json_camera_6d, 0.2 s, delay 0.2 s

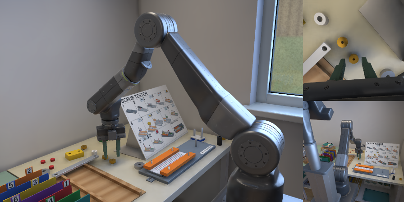R -162 217 1093, 1 97 24, 96 -8 28, 39. Base. Camera 508, -1 -97 -24
{"arm": {"position": [-0.162, 0.217, 1.093], "rotation": [-0.287, -0.225, 0.931, 0.958, -0.079, 0.276], "gripper": 0.039}, "base": [0.000, 0.000, 0.000]}

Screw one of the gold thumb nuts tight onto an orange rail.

{"arm": {"position": [-0.161, 0.241, 1.096], "rotation": [-0.287, -0.225, 0.931, 0.958, -0.079, 0.276], "gripper": 0.039}, "base": [0.000, 0.000, 0.000]}
